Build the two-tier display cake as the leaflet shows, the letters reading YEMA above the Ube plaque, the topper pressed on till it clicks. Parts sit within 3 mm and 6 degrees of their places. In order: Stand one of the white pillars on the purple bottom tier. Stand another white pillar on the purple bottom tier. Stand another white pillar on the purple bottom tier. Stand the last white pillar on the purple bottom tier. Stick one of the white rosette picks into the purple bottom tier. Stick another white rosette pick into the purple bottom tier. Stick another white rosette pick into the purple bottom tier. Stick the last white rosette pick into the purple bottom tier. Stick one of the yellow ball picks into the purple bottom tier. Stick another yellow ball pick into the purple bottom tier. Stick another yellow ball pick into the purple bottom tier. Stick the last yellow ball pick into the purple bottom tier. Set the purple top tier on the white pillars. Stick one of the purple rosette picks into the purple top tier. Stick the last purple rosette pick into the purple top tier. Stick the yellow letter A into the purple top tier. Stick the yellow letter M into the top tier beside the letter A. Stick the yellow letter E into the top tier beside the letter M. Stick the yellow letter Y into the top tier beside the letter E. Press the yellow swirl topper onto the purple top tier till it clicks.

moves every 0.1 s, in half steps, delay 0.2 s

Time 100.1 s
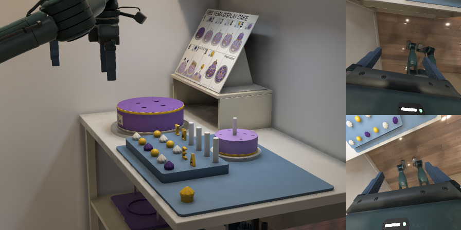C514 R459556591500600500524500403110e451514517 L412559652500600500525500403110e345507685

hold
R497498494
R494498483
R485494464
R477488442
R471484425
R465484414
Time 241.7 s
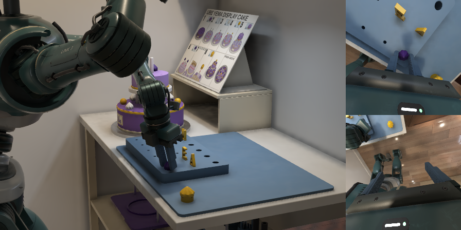C514 R475542540500600500536500407110e479522474 L497622602518597518570500429026e463549660

hold
L500494500
L500484500
L500468500
L499458506
L500454530500494500500
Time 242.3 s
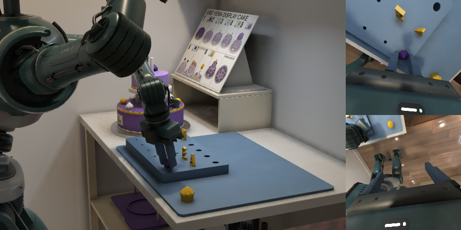C514 R475542540500600500536500407110e479522474 L496620602518597518570500429026e463548660

L497452557500488500500
L496448583500484500500e472464566
L494450596500484500500e463464573
L494452601500482500500e453466578
L492456600500482502500
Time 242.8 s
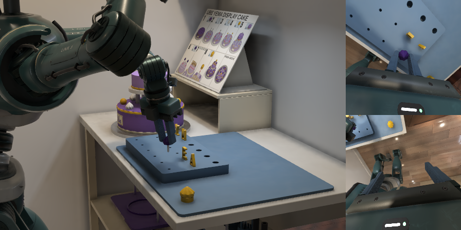C514 R475541540500600500536500407110e479522474 L496606616517597519576499436026e459541670

L495454603500480502500
L493458604500480502500
L495458603500480500500
L495458605502480500500e440478552
L493460604502482500500e443480543
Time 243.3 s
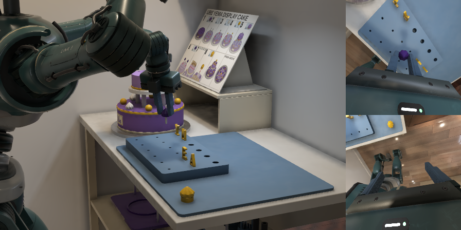C514 R475542540500600500536500407110e479522474 L494594644513597521587499450026e445534690

L493462604500482500500e442484539
L493462606500480500500
L493464606500480502500
L493462606500480502500
L493464606502480500500
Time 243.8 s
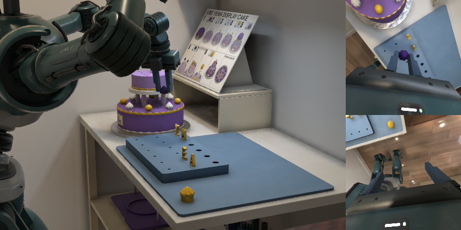C514 R475542540500600500536500407110e479522474 L492583672509597523594499467026e429530703

L495466603502482500500
L493466606502480500500e467490512
L493468606500480500500e475486507
L493472604500482500500
L492478602502482500500
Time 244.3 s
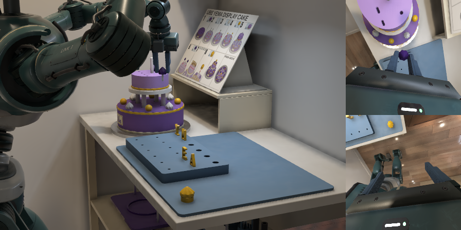C514 R475541540500600500536500407110e479522474 L491574701504597525599500485026e418528708

L495484589502484500500
L496496563502488500500
L498506536502492500500
L500508516
hold
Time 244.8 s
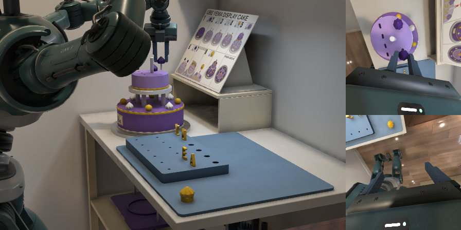C514 R475542540500600500536500407110e479522474 L489570724501597525600500499026e415528709

hold
hold
L500500500
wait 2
L498508498
L498516498
L498520500
L500520500498500500500
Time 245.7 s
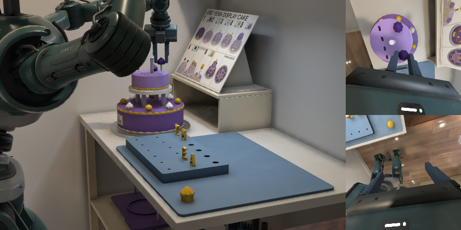C514 R475542540500600500536500407110e479522474 L489571726500597526600500500026e415528709

L502526500
L502530500
L500524500
L500516500
hold
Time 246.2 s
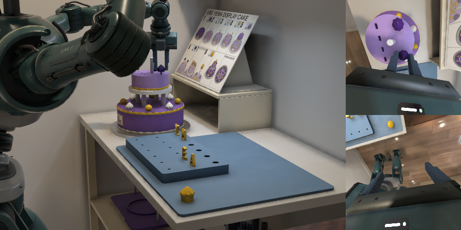C514 R475542540500600500536500407110e479522474 L489578725500597525600500500026e415531710

hold
hold
L500502500500500500515
hold
hold
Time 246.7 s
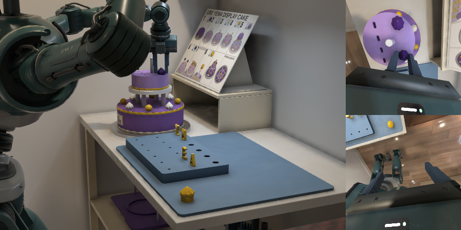C514 R475542540500600500536500407110e479522474 L489580725500597525600500500026e415532710

hold
hold
hold
L500484500
L500470498500502500500
L504466487500512500500e500478496
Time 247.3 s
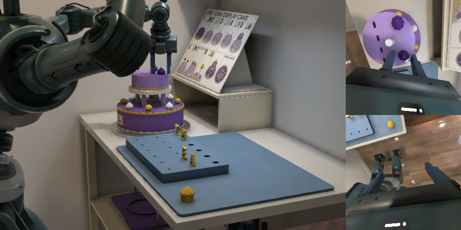C514 R475542540500600500536500407110e479522474 L489580725500597525600500500041e415532710

L507470475500522500500e498482498
L510480465498530500500e498494500
L509494463498534500500e496496500
L511500456498536500500e498498500
L512502452498538500482
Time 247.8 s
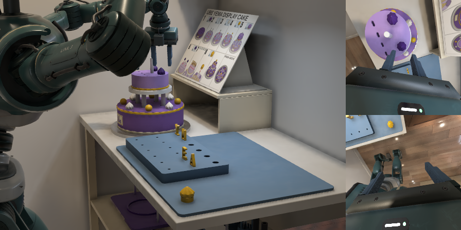C514 R475542540500600500536500407110e479522474 L491572719505597524598500482041e414529709

L512506448498536500500
L511510446498536502500
L515510444498536502500
L515510444496536500500
L513514442496536500500
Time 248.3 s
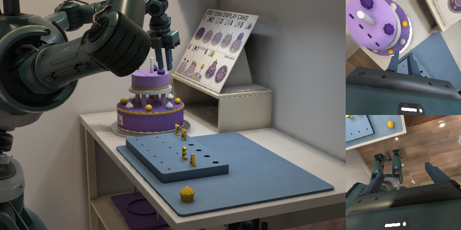C514 R475542540500600500536500407110e479522474 L494574706512597520586500449023e414529709

L513516442498536502500
L513516440498536502500e515500494
L512518438498536502500e519498492
L514518438498536502500
L514520436498536502500
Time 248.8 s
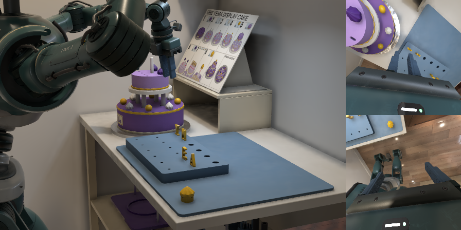C514 R475542540500600500536500407110e479522474 L497578690516598513564500423023e418530708

L512520438498536502500
L512520438498536502500
L514520436498536502500
L514522436498536502500
L512522438498536502500e530502482
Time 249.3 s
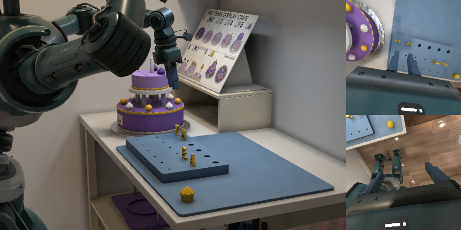C514 R475541540500600500536500407110e479522474 L501583672517598506534500406023e425532705

L510524438498536502500
L512522438500534502500
L512524438500536502500
L512524438500536502500
L512524438500536502500
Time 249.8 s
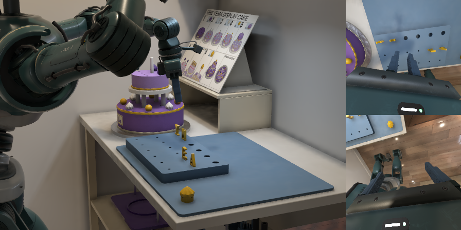C514 R475542540500600500536500407110e479522474 L504589655516599500500500400023e434534700

L512524438500536502500
L510524438500536502500
L511524442500536502500e532508468
L511526440500536502500e532510466
L511526442500536502500e532514464
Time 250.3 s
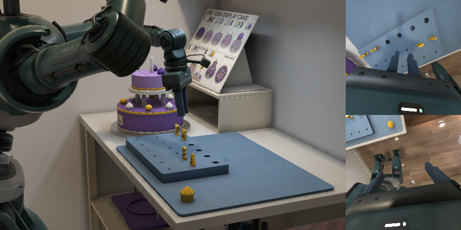C514 R475542540500600500536500407110e479522474 L507596638513599495466500406023e444538692

L511524442500536502500e532516462
L509524446500536502500e529512460
L510526448500536500500
L508526451502536500500
L508524451502536502500
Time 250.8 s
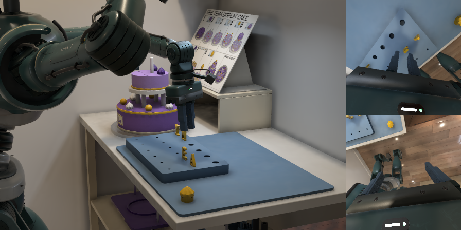C514 R475542540500600500536500407110e479522473 L510603622509599492436500423023e453541681

L509524457500534502500
L507522463500534500500
L504520471502532500500
L503516479502530500500
L502512486500522500500
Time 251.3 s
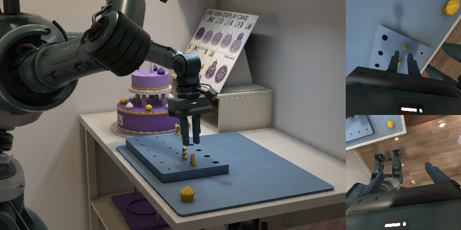C514 R475542540500600500536500407110e479522473 L512610610505599491414500449023e459546671

L501508492500512500500
L500502498500506500500
L500500500
hold
hold
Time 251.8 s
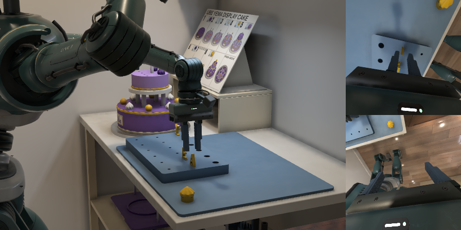C514 R475542540500600500536500407110e479522473 L513612608504600491407500462023e460548667

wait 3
L502508502
L502516504
L502528504
L500536502
L500534500e498514498
L500522500500500500477e500506498
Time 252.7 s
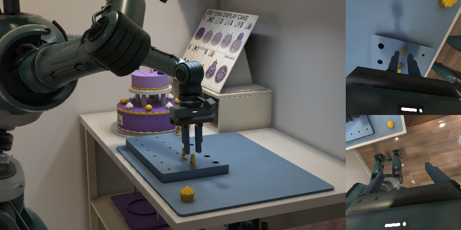C514 R475542540500600500536500407110e479522473 L513615608504599491407500462023e460550667

L500510500e500500500
L500504500
hold
hold
hold
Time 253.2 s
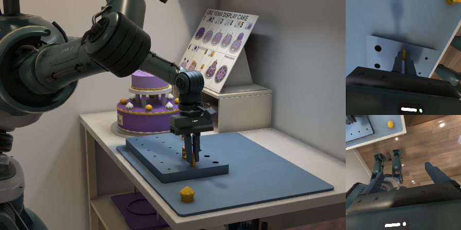C514 R475542540500600500536500407110e479522474 L513621608504599491407500462008e460552666

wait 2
L500492500
L500484500
L500472500
L498460502
L496446515
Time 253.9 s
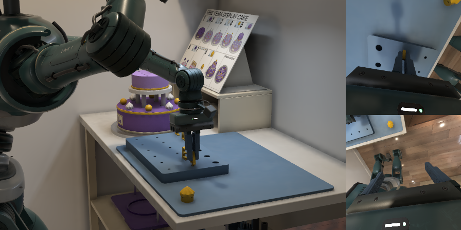C514 R475542540500600500536500407110e479522474 L513618608504599491407500462007e460551666

L490434531
L482430553
L477434573e465460563
L472440584e454464570
L471446590e452472566
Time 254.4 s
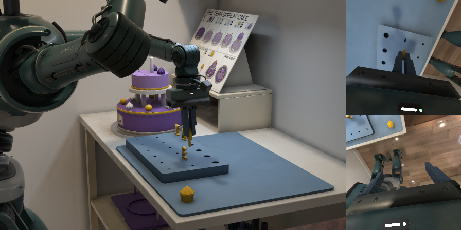C514 R475542540500600500536500407110e479522474 L510602617504599491407500462007e457543674

L469454591e447482563
L469454594e441480562
L469462594e440484556
L470462596e438488552
L468464597e437486546
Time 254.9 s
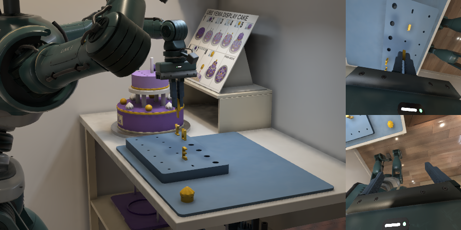C514 R475542540500600500536500407110e479522474 L502588642504599490407501462007e443536692

L468466597
L468468597
L468470599
L468474599
L468474599
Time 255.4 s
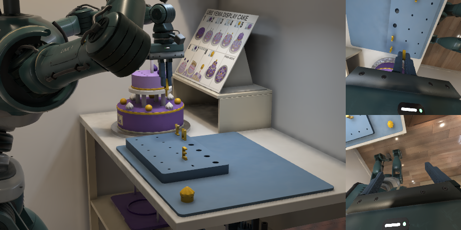C514 R475542540500600500536500407110e479522474 L493579669504599491407500462007e426533705

L466474599e448492519
L466476599e452494516
L468478599e459496511
L468482599e463496509
L469486593500500500500
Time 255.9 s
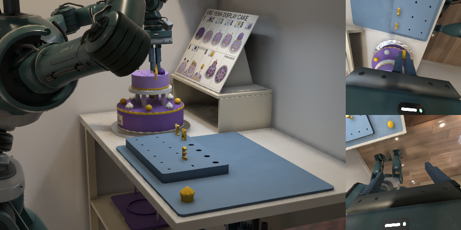C514 R475541540500600500536500407110e479522474 L484571696504599491407501462007e411533711

L474492580
L479500561500500502500
L488504536
L496504515
L499502504
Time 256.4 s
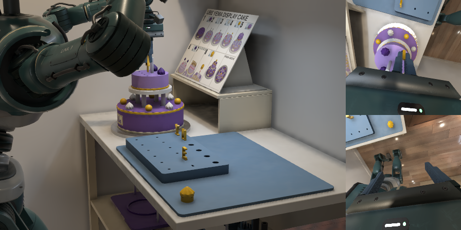C514 R475541540500600500536500407110e479522474 L477569717504599490407500463007e404533713

hold
hold
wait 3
L500508500
L500514502502498500500
L500518502
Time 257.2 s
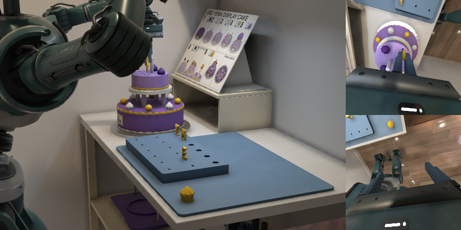C514 R475542540500600500536500407110e479522474 L477570718504599490407500463007e404533713

L500520502
L502524500
L502526500
L500522500
L500514500
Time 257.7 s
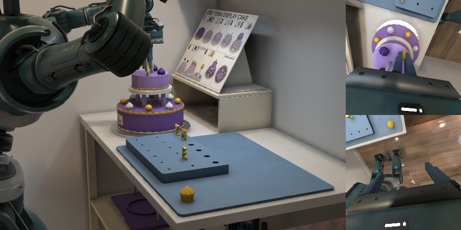C514 R475542540500600500536500407110e479522474 L477576719504600491408500462007e403535713

L500508500
hold
hold
L500502500500500500512
hold
hold
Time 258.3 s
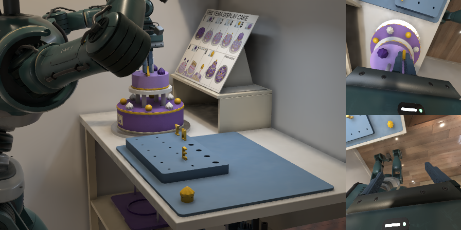C514 R475542540500600500536500407110e479522474 L477578719504600491408500462007e402536713

hold
hold
hold
L500484500
L501468496
L511462478
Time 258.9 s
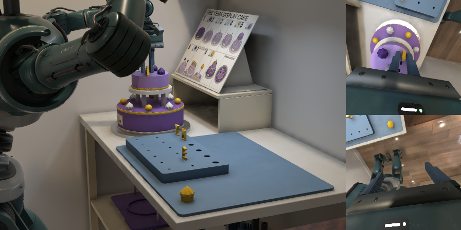C514 R475542540500600500536500407110e479522474 L477579719504600491408500462019e402536713

L525468459500500500504e523482493
L538494437e533490492
L549522421e539498489
L548542419
L547550422
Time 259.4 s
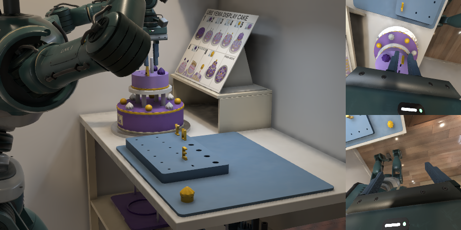C514 R475541540500600500536500407110e479522474 L482572710504600491408500462023e407533712

L545556426
L543560428
L544562430
L542566430e548518478
L538568437498500498500
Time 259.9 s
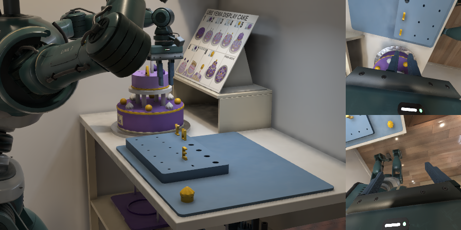C514 R475541540500600500536500407110e479522474 L495586689503600491408500462023e420537708

L537574441
L530574450
L523568459
L513550476
L507532489
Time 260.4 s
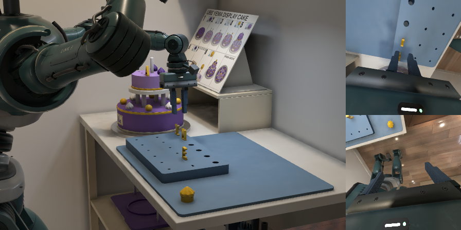C514 R475542540500600500536500407110e479522474 L505605672504599490408500462023e433544701

L503516496
hold
hold
hold
hold
hold
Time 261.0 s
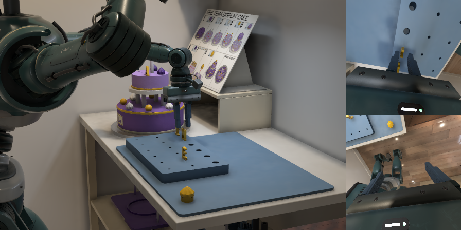C514 R475542540500600500536500407110e479522474 L507613668504599490408500462023e436548699

hold
L502506502500502500500
L504514501
L504526500
L502532500
L502528500
L500520500500500500477e502502498
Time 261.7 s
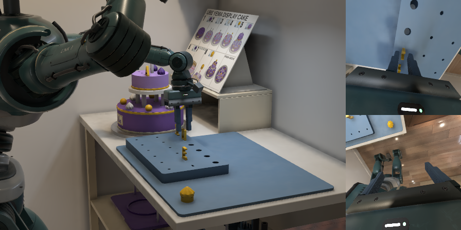C514 R475542540500600500536500407110e479522474 L508617668504599490407500462023e436550698

L500510500
L500504500
hold
hold
hold
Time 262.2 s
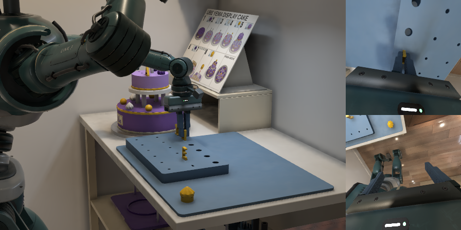C514 R475542540500600500536500407110e479522474 L508621668504599490407500462007e437551698

hold
L500494500
L500484500
L500470500
L500460500
L497444506
L492430515
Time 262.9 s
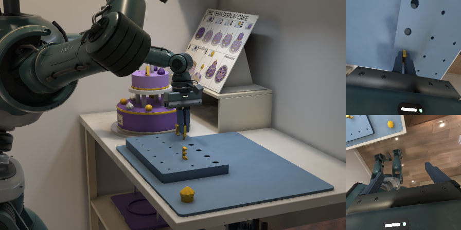C514 R475542540500600500536500407110e479522474 L508616668504599490407500462007e436550698

L483420528
L477414539e470456520
L472412548
L468418552
L467420557
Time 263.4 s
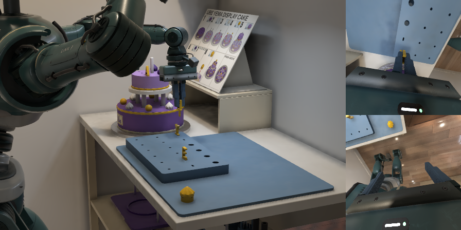C514 R475542540500600500536500407110e479522474 L504595676504599490407500463007e431541702

L465426559
L463430563
L460430567
L458434570e463476513
L457442572e463476511
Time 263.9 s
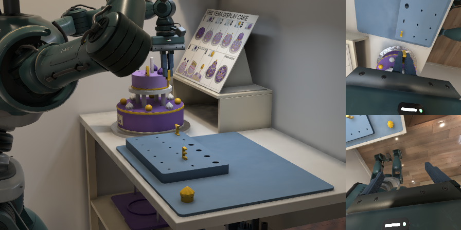C514 R475542540500600500536500407110e479522474 L494574692504599490407500463007e420534708

L457448574
L453456578
L452472583500498500500
L452492583
L462526565
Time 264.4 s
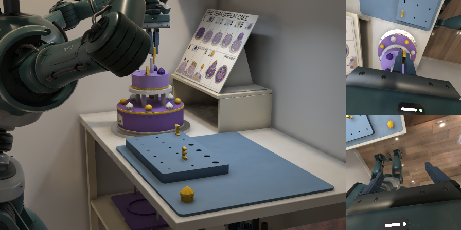C514 R475542540500600500536500407110e479522474 L482560712504599490407500463007e410529711

L475552541
L487550522
L495534509
L500516502
L500504500
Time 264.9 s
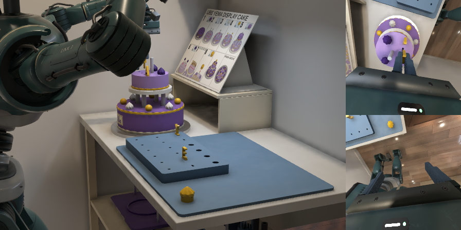C514 R475542540500600500536500407110e479522474 L474568726504599490408500462007e402533713

hold
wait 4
L502508500e502492500
L502516500e498498500
L500518500
L498520502
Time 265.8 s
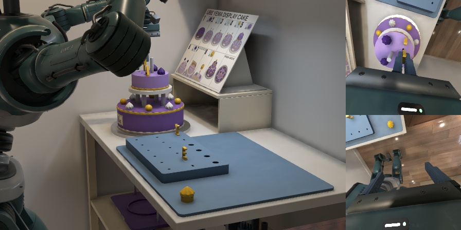C514 R475542540500600500536500407110e479522474 L474570726504599490408500462007e402533713

L500522502
L502526500
L500524500
L500516500
hold
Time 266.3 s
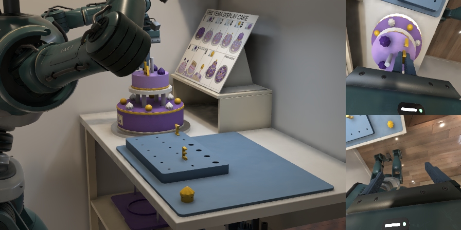C514 R475542540500600500536500407110e479522474 L475576726504599490408500462007e401535714

hold
L500502500500500500512
hold
hold
hold
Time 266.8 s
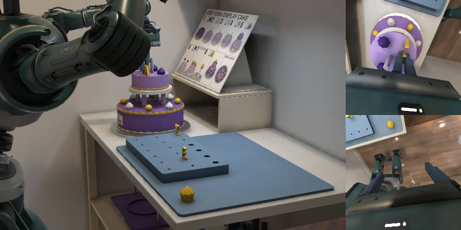C514 R475542540500600500536500407110e479522474 L475578726505599490408501462009e401536714

hold
hold
L500484500
L501468496
L507454479
L515452458
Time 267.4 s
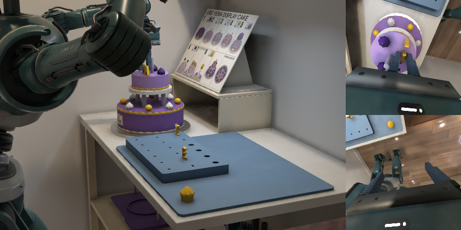C514 R475542540500600500536500407110e479522474 L474576726504599490408500462019e401536714

L524470431
L529494412500500502504e517490494
L531512406e523490493
L530522404500500500500
L531528406
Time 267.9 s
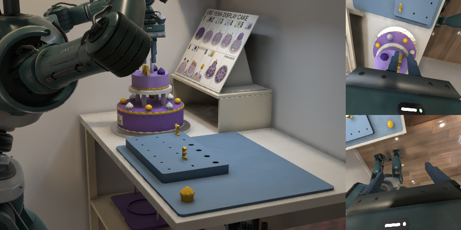C514 R475542540500600500536500407110e479522474 L480569709504599491408500462023e405533713

L533532405
L531534409
L529536410
L529538410
L529540410e554502477
